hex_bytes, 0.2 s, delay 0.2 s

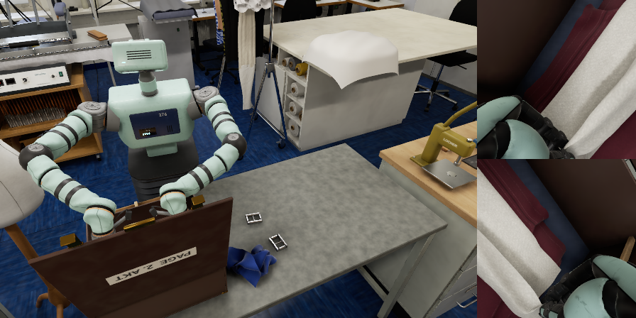R -414 842 571, -28 92 29, 31 37 -87, 0, tips 16 37 103, 19 47 106, 6 39 103. L -190 863 670, -1 92 40, -41 -37 83, 0, tips 12 -30 104, 18 -41 105, 4 -40 105. Base. Camera 935, -1 61 80, 100 2 0

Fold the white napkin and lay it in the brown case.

80A8778398277E880FFFF80080080080080080080080080080D7C88257A37EC7F9FFF800800800800800800800800800800800800
